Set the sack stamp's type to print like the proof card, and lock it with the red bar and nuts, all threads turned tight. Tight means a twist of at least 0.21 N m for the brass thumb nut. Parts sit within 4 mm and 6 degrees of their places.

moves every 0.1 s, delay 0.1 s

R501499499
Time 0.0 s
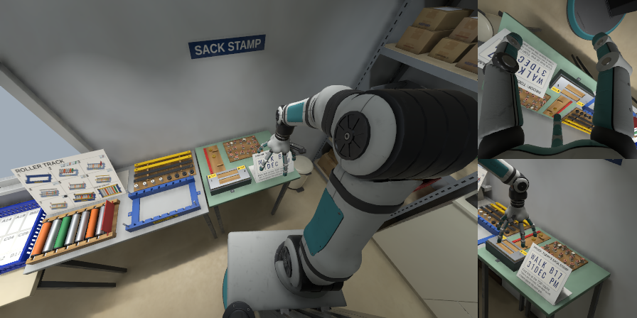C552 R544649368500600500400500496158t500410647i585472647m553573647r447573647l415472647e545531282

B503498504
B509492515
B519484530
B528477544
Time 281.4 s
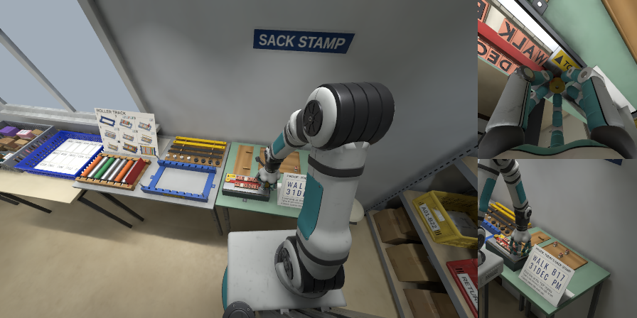C552 R538688355501600500597499475035t500475646i523492646m515521647r485520647l475492647e542538301

R501500499500447500500
R501499499500448500500
R501499499500448500500
R501499499500447500500
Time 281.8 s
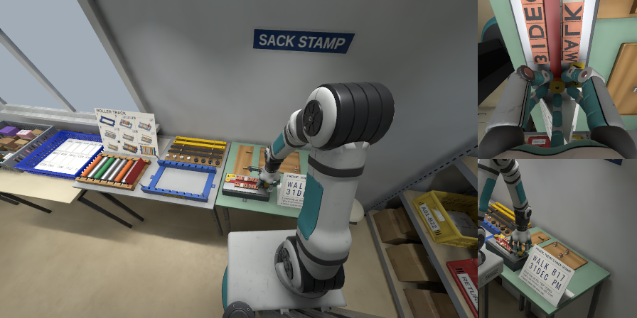C552 R538688355501600500587499550035t500475646i524492647m515521647r485520647l476492647e542538301

R501499499500447500500
R500499499500447500500
R501499499500447500500
R501499499500448500500
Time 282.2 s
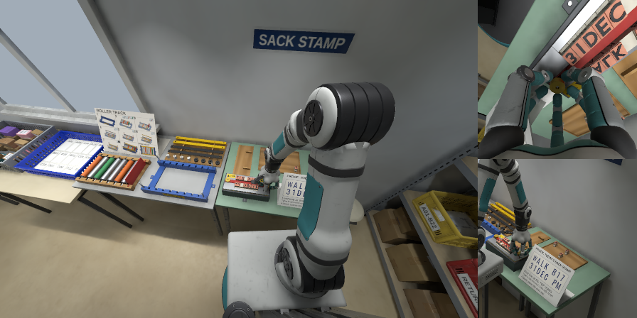C552 R538688355500600501525499597035t500475646i524492647m515521647r485520647l476492647e542538301

R501499499500448500500
R501499499500447500500
R501499499500447500500
R501499499500447500500
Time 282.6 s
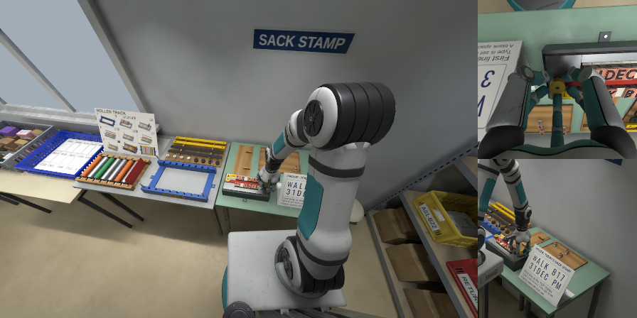C552 R538688355500600501450499587035t500475646i524492647m515521647r485520647l476492647e542538301

R501500499500447500500
R501500499500447500500
R501499499500448500500
R501499499500448500500
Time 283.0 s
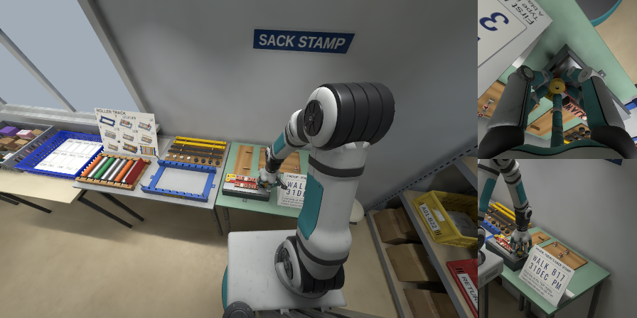C552 R538688355499600500403500526035t500475646i524492647m515521647r485520647l476492647e543539301

R501499499500447500500
R500499499500447500500
R500499499500447500500
R501499499500447500500
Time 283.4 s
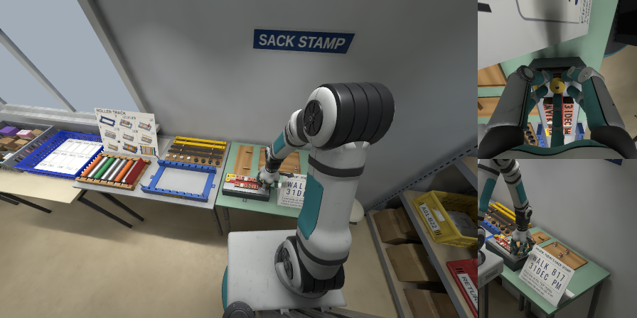C552 R538688355500600500413499450035t500475646i524492647m515521647r485520647l476492647e542539302

R501499499500447500500
R501499499500453500500
R501499499500463500500
R501499499501476500500
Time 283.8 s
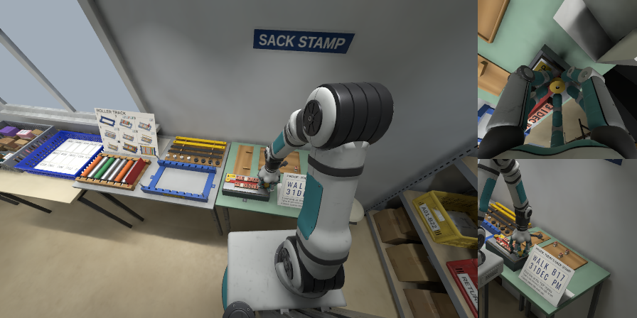C552 R538688355500600499468499405035t500475646i524492647m515521647r485520647l476492647e542539302

R501499499501489501500
hold
R501500499500500500500
hold
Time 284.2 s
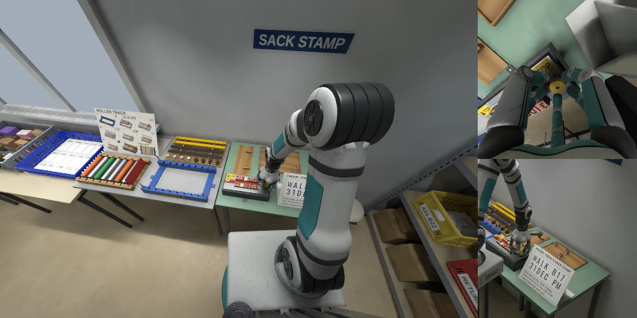C552 R538688355500600500483500401035t500475646i524492647m515521647r485520647l476492647e542539301

hold
R501499499500501500500t500503500i497501500m498497500r502497500l504501500
R501499499500503500500t500505500i496502500m497496500r503496500l505502500
R501499499500509500500i495502500m497496500r503496500l506502500
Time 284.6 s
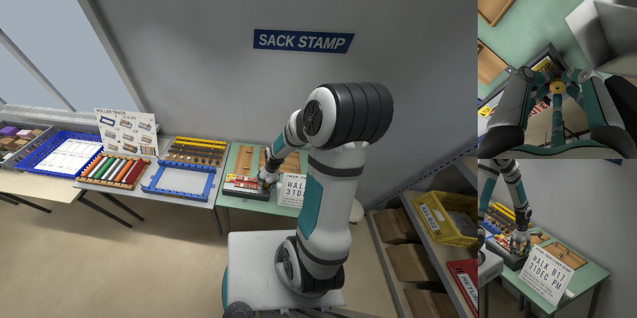C552 R538688355500600500483500401033t500475646i523492647m515520647r486520647l476492647e542539302

R501499499500518500500t500505500i495502500m497496500r503496500l506502500
R501499499500533500500t500505500i495501500m497496500r503495500l506502500
R501499499500545500500t500501500i499500499m499499499r501498499l502501499
R501500498500551500500t500504497i493503496m495494496r504493495l508502495
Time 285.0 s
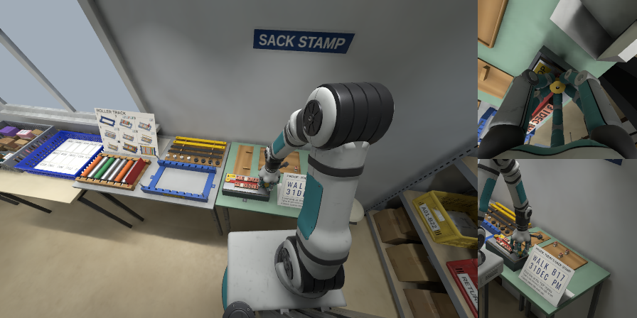C552 R538688355500600500448500414024t500480647i519494648m512516648r489517648l482494648e542539302

R501500499500552500500t500508495i488505493m492490493r507488492l513504492
R501499499500553500500t500511494i485506491m490487491r509486491l517505490
R501499499501553500500m491488492r508486492l516504491
R501499499501552500500
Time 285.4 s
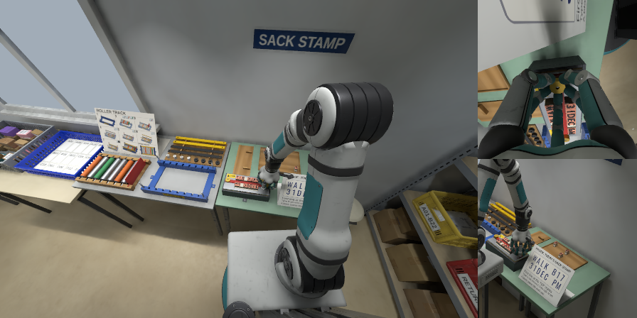C552 R538688355500600499406500466022t500481646i518494646m511515646r490516646l483495647e542539302

R501498499500552500500i486506492
R501498499500553501500r507486492
R501498499500553500500
R501498499500553500500
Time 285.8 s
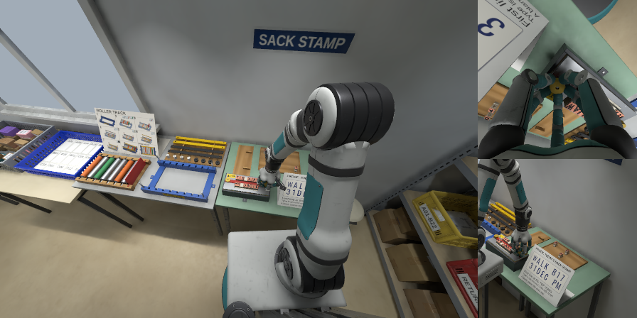C552 R538688355500600500409500542022t500481646i517494646m511515646r490516646l483495647e542539301

R501498499500552500500
R501498499500552500500
R501498499500553500500
R501498499500553500500
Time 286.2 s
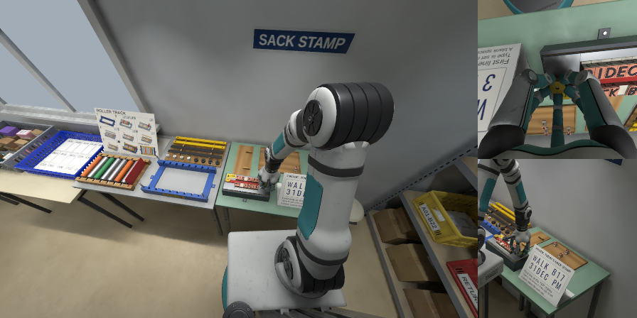C552 R538688355500600500474500597022t500481646i517494646m511515646r490516646l483495647e542539302

R501498499501552500500
R501498499501552500500
R501498499500553501500i487507492r506485492
R501498499500553501500
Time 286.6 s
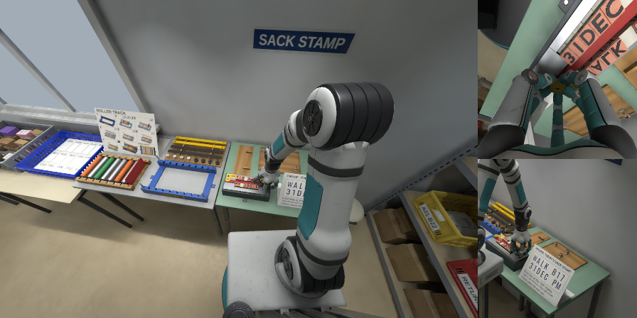C552 R538688355501600500549499587022t500481646i517494646m511515646r490516646l483494647e542539301

R501498499500552500500
R501498499500552500500
R501498499500553500500
R501498499500553500500
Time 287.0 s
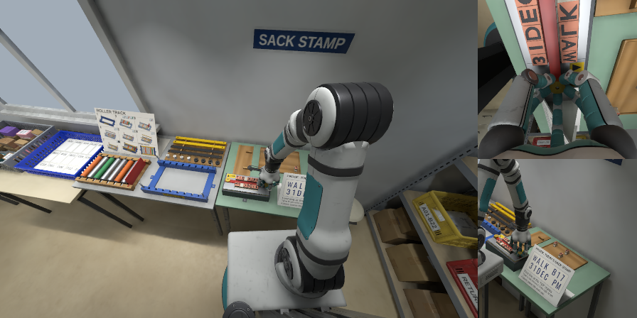C552 R538688355500600500596500527022t500481646i518494646m511515646r489516646l483494647e542539302

R501498499500552500500
R501498499500552500500
R501498499500553500500m493488493
R501498499500553500500
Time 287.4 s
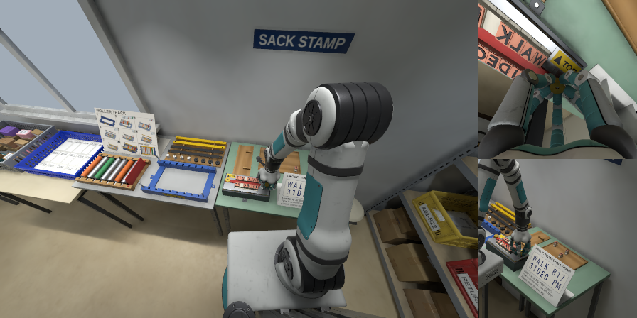C552 R538688355500600499592500461022t500481646i518494646m511515646r489516646l483494647e542539302

R501498499500551500500
R501498499500543500500
R501498499500532500500
R501498499501517500500
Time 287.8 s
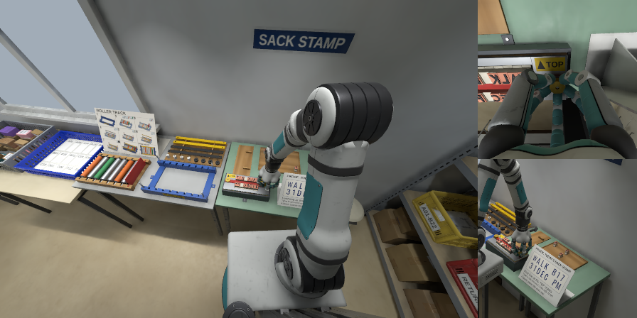C552 R538688355500600499537499407022t500481646i518494646m511515646r489516646l483494647e542539302

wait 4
R501498499
hold
hold
R501497499t500505497i493503496m497494496r503492496l508502496
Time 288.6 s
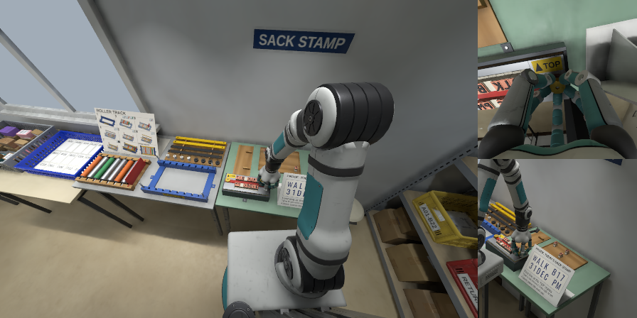C552 R538688355500600500529500404022t500481646i518494646m511515646r489516646l483494647e542539302

R501497499500499499500t500499500i499500500m500499500r500499500l501500500
R501497499500494499500i501500500m500501500r500501500l499500500
R501498499500486500500m500501500r500501500
R501498499500470500500t500500499i501500499m501500499r500501499l500500499
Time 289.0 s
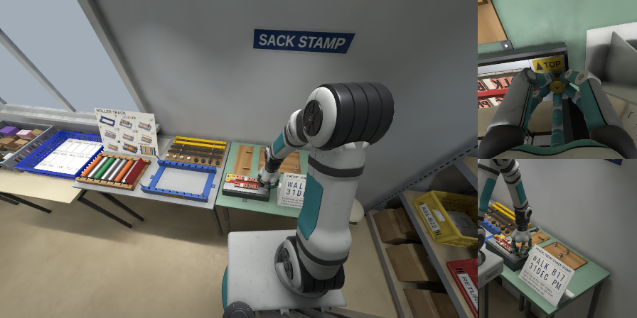C552 R538688355500600500535500406025t500479647i519494647m512517647r488517647l481493647e542539301

R501499499500456500500t500499499m501500499r499501499l499500499
R501499499500449500500t500496500i503499500m503502500r498503500l497500500
R501499499500447500500t500497500l497500499
R501499499500447500500i502499500r498502500
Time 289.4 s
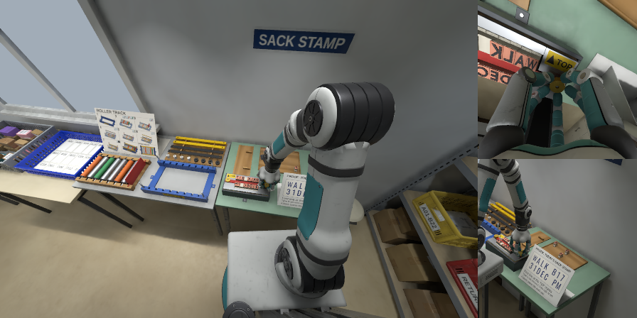C552 R538687355501600500579500438028t500477646i521494646m513518646r488518646l480493647e542538301

R501500499500447500500i502499500l497499500
R501500499500447500500m500501500
R501499499500447500500t500499501
R501499499500448500500
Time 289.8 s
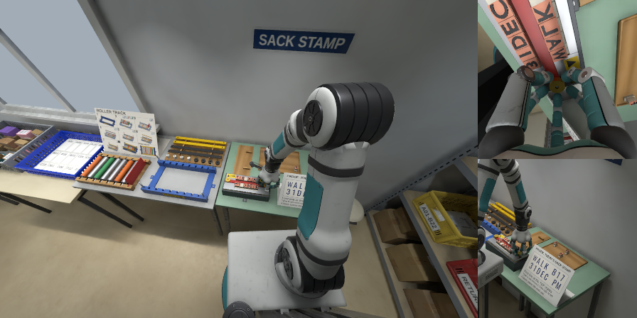C552 R538688355501600500598499522033t500476646i523493646m514520647r486520646l476492646e542538301

R501499499500448500500
R501499499500447500500
R501499499500447500500
R501499499500447500500
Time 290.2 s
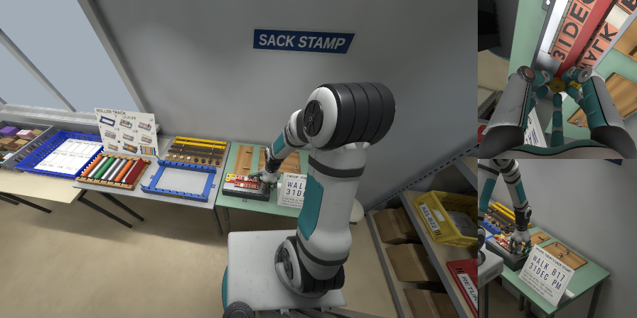C552 R538688355500600501554499584034t500475647i524492646m514520647r486520646l476492646e542538301

R501499499500447500500
R501499499500447500500
R501499499500447500500
R501499499500448500500
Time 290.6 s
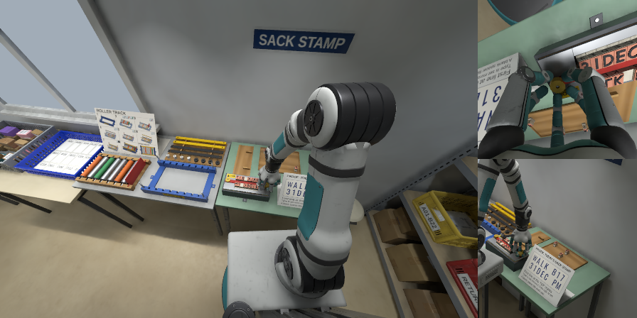C552 R538687355500600501488499599034t500475647i524492646m514520647r486520646l476492646e542538301

R501499499500448500500
R501499499500447500500
R501499499500447500500
R501499499500447500500
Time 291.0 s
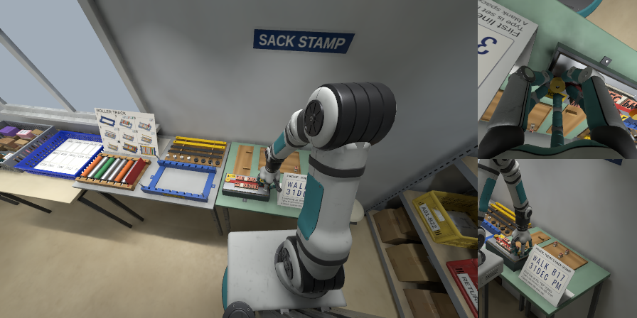C552 R538687355500600500416499554034t500475647i524492646m514520647r486520646l476492646e543538301

R501500499500447500500
R500500499500447500500
R500499499500447500500
R501499499500447500500
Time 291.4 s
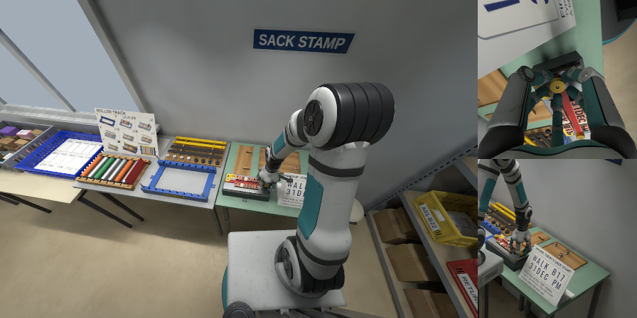C552 R538688355500600500402499478034t500475647i524492646m514520647r486520646l476492646e543539302

R501499499500448500500
R501499499500448500500
R501499499501449500500
R501499499501457500500
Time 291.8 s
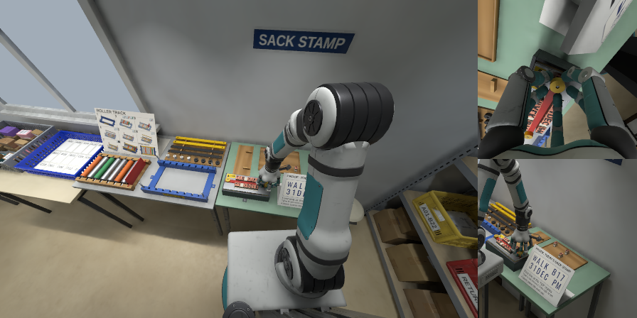C552 R538688355500600499446499416034t500475647i524492646m514520647r486520646l476492646e542539302

R501499498500468500500
R501499499500483500500
hold
hold
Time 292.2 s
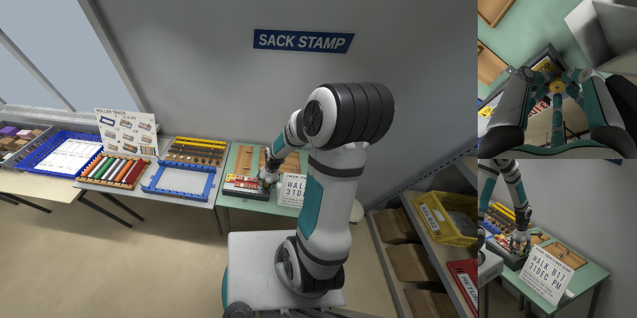C552 R538687355500600500482500402034t500475647i524492646m514520647r486520646l476492646e542538301

R501499499500500500500
Rt500502500i499500500m499499500r500499500l501501500
R501500499500501501500t500505500i496501500m497496500r502496500l504502500
R501500498500503501500t500505500
R501500498500509500500t500505500i496501500m497496500r503496500l505501500
R500499499500518500500t500505500i496502500m497496500r503496500l505501500
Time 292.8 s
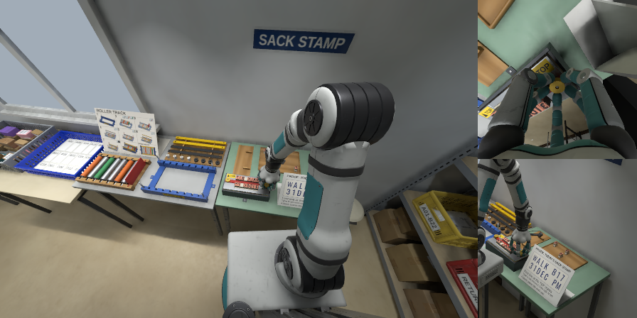C552 R538688355500600500479500402026t500479647i520493646m512517647r487517647l479493647e543539302

R500500499500532500500t500500499i496502500m500499500r503496500l501500500
R501500499500545500500t500502499i499500500m498498499r501499500l501500500
R501500499500551500500t500507497i494502497m494493496r504494497l507502497
R501500499500552500500t500511495i489504494m491489493r507490493l513504493
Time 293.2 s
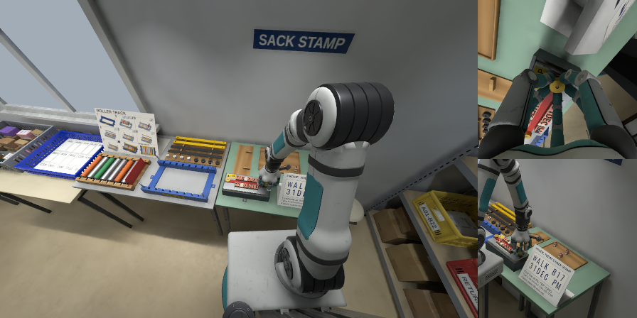C552 R538688355500600500432500426024t500480647i519494647m513516648r489516647l480494647e542539302

R501500499500552500500t500513493i485505491m488486490r509486490l516505491
R501499499500552500500r509487491
R501499499500552500500t500512494i486504492l514505492
R501499499500553500500m489487491
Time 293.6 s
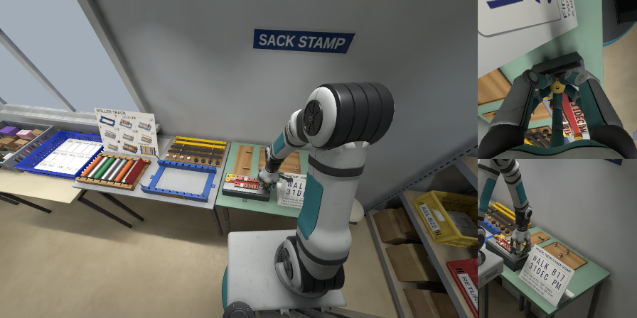C552 R538688355500600500400500494021t500481647i518495646m512515647r489515646l482494646e542539302

R501499499500553500500
R501499499500552500500
R501499499500552500500
R501499499500552500500
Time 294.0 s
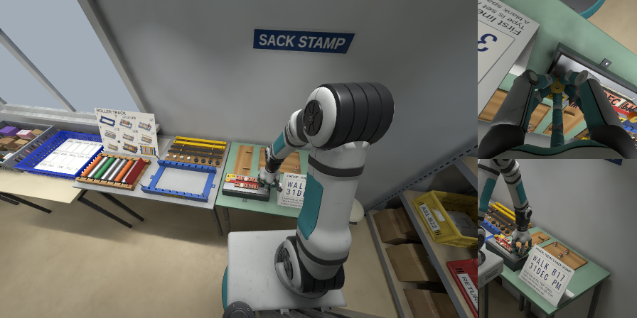C552 R538688355500600500425500566022t500481647i518495646m512515647r490515646l482494646e542539302

R501499499500552500500
R501499499501553500500
R501499499501553500500
R501498499500552500500
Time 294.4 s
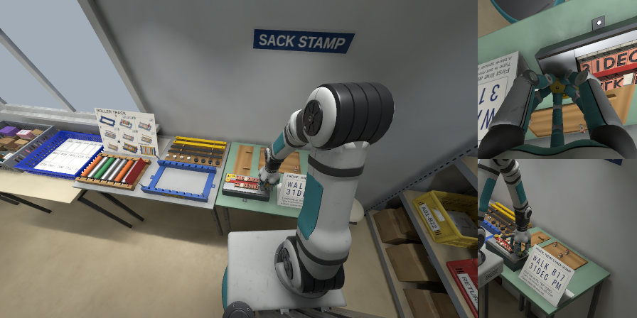C552 R538688355500600501493499600022t500481647i518495646m512515647r490515646l482494646e542539302

R501498499500552500500
R501499499500552500500
R501499499500552500500
R501498499500553500500
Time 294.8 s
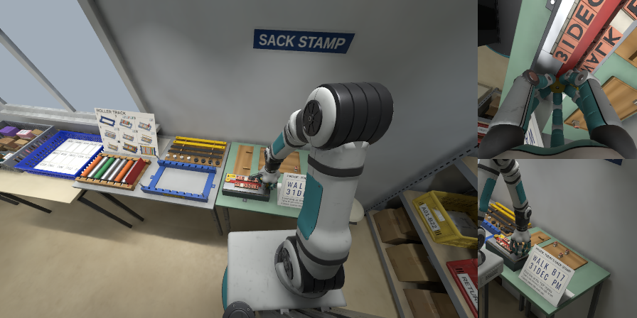C552 R538688355501600500557500582022t500481647i518494646m512515647r490515646l482494646e542539302

R501498499501553500500
R501499499501552500500
R501498499500552500500
R501498499500552501500
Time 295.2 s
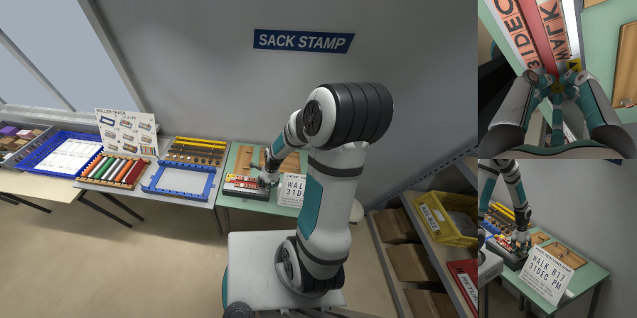C552 R538688355501600500598499518022t500481647i518494646m512515647r490515646l482494646e542539302

R501499499500552500500
R501498499500553500500r508487491l513506492
R501498499500553500500
R501498499500551500500
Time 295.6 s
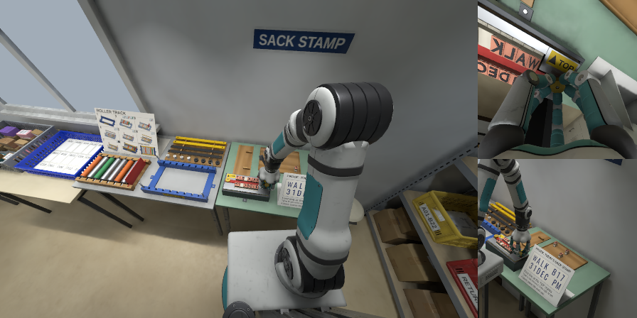C552 R538688355500600500577500436022t500481647i517494646m512515647r489515646l482494646e542539302

R501498499500542500500
R501498498500531500500
R501498498500517500500
R501498499500506500500
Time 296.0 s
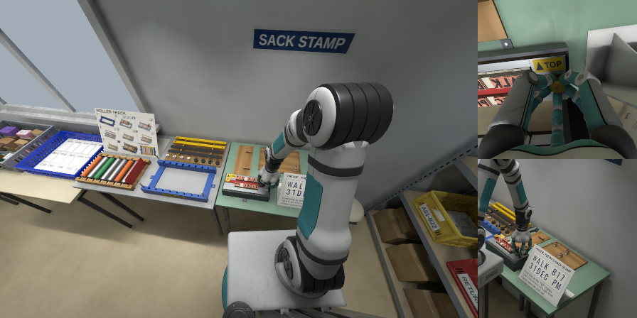C552 R538688355500600499535499406022t500481647i518494646m512515647r489515646l482494646e542539302

hold
hold
Rt500506497i493502496m494493495r504493496l507503496
R501498499500498500500t500499500i499500500m500499500r501500500l501500500
R501498499500493500500i501500500m500501500r500501500l499500500
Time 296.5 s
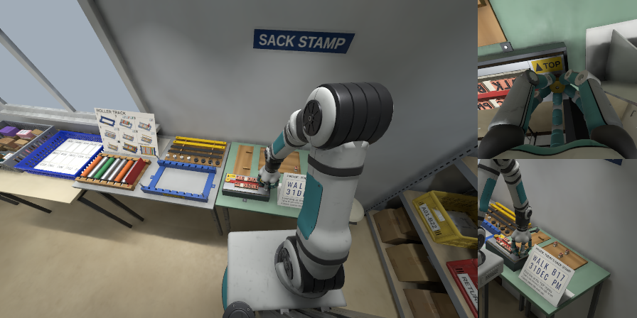C552 R538688355500600499530499405022t500481647i518494646m512516647r489515646l482494646e542539302

R501498499500486500500m500501500
R501498499500471500500t500500499i500500499m500500499r500501499l499500499
R501499499500456500500t500499499i501499499m501501499r499501499
R501499499500448500500t500495500i504498500m503504500r497504500l496499500
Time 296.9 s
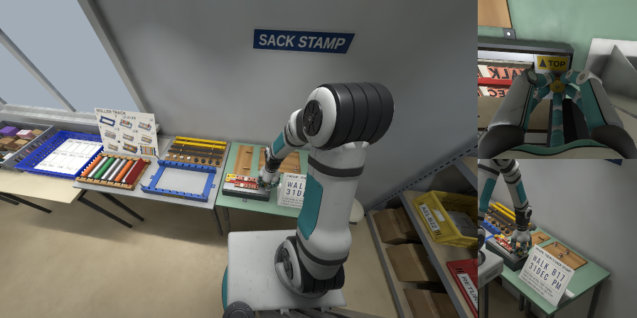C552 R538688355501600499559499419025t500479647i520495646m512517647r488517646l480493647e542539302

R501499499500447500500t500494500i505497500r497504500l496499500
R501499499500447501500t500496500i503498500r498503500
R501499498500447501500t500499500i501499500m500501500r499501500l499500500
R501499499500447500500t500501500
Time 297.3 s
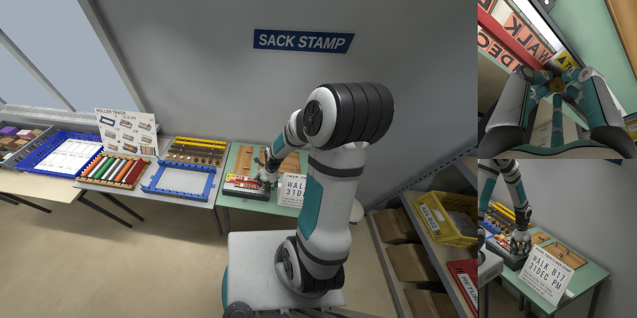C552 R538688355500600500599500484035t500474647i524492646m515520647r485521646l476492646e542539302

R500499499500447500500
R500500499500447500500
R501500499500448500500
R501499499500448500500
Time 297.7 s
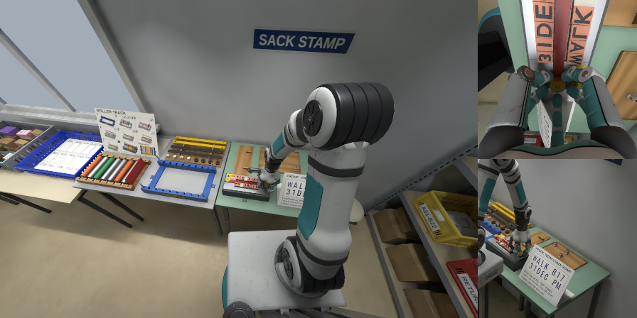C552 R538688355501600500581499559035t500475647i524492646m515521647r485521646l476492646e542538301

R501499499500447500500
R501499499500447500500
R501499499500447501500
R501499499500447501500
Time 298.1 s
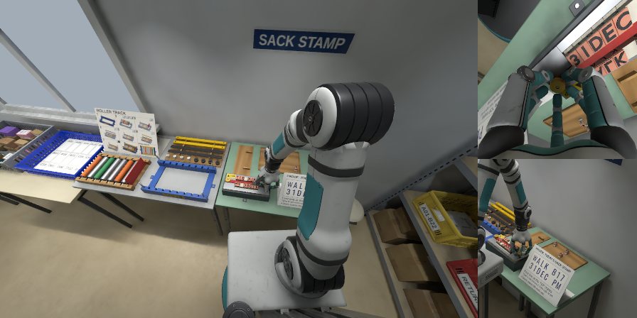C552 R538688355500600500516500599034t500475647i524492646m515521647r485521646l476492646e542538301

R501499499500447500500
R501499499500447500500
R501499499500447500500
R501499499500448500500
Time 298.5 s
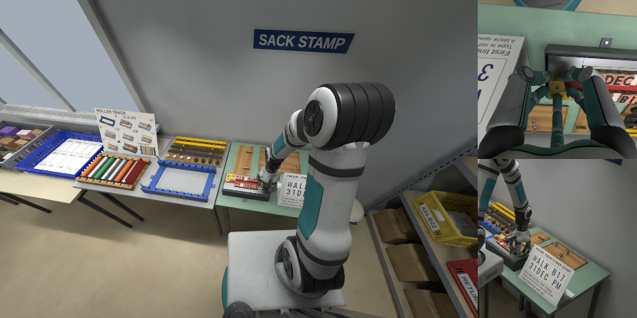C552 R538688355500600500441500581034t500475647i524492646m515521647r485521646l476492646e542538301

R501499499500448500500
R501499499500447500500
R501499499500447500500
R501499499500447500500
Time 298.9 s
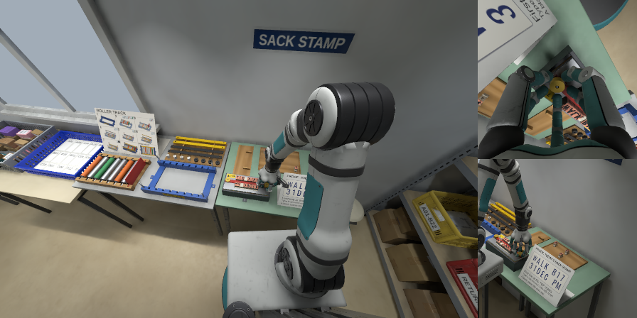C552 R538688355500600500401500516034t500475647i524492646m515521647r485521646l476492646e542538301

R501499499500447500500
R501500499500447500500
R501500499500447501500
R501499499500447501500
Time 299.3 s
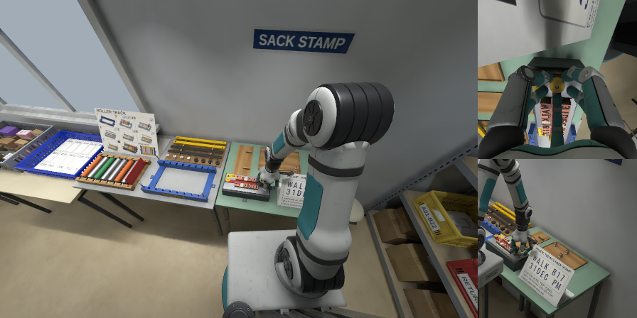C552 R538688355500600499419500441034t500475647i524492646m515521647r485521646l476492646e542539302

R501499499501449500500
R501499499501458500500
R500499499500469500500
R501499499500483500500
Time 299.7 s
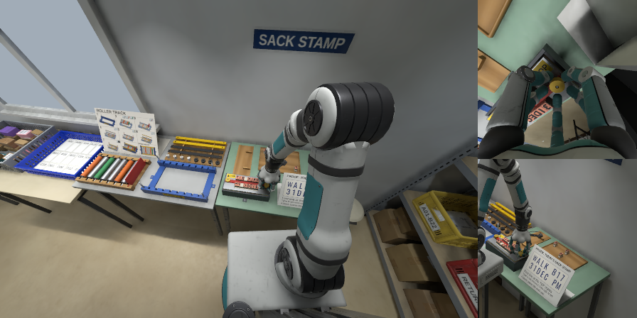C552 R538688355500600500474500403034t500475647i524492646m515521647r485521646l476492646e542539302

R501499499500494500500
hold
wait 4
R501500498
hold
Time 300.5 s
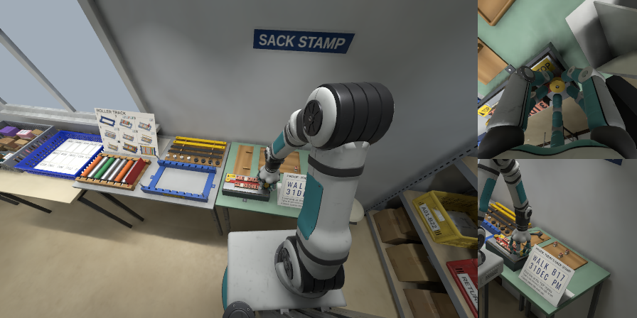C552 R538688355500600499484500401034t500475647i524492646m515521647r485521646l476492646e542539302

hold
hold
R500499500500501500500t500503500i498501500m498496499r501498500l503501500
R500499500500503500500t500505500i496502500m497495499r502497500l504502500
R501500499500509500500t500505500m497496500l504502500
